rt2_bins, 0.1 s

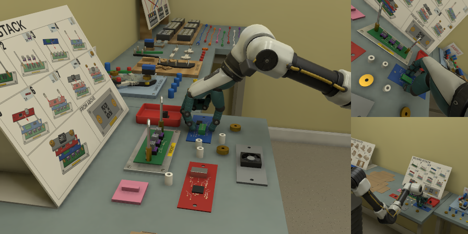R 543 -399 18, 0 0 -100, 99 -15 0, 29, tips 15 25 125, 23 69 126, 6 69 125, -10 40 66, -22 39 59. Base. Camera 613 376 372, -1 -92 -40, -100 -1 3

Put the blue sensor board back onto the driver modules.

0 128 128 128 128 128 128 206 128 128 128 128 128 128 128 128 128 128 128 128 128 128 128 128 128 128
